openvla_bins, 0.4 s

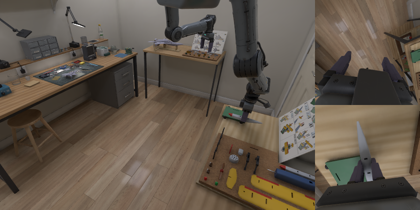R 524 80 1071, -2 84 55, -50 47 -73, 25. L 387 -452 1416, -1 84 55, 38 51 -77, 94. Base. Camera 1534, 1 -84 -55

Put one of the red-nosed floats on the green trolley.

135 87 190 128 128 128 0 128 128 128 128 128 128 255 128 128 128
